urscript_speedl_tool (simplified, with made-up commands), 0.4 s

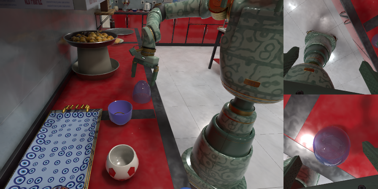R 15 362 694, -14 98 -12, -77 -3 64, 110. L 269 20 456, 0 100 0, -77 0 64, 110. Camera 475, 2 55 84, 100 -3 0

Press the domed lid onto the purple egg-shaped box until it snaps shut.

right: speedl(in_tool([-0.027, 0.005, -0.003, 0.06, -0.01, 0.01]), a=5)
right: rq_move(0)
left: speedl(in_tool([0.000, 0.000, 0.000, 0.00, 0.00, 0.00]), a=5)
left: rq_move(0)
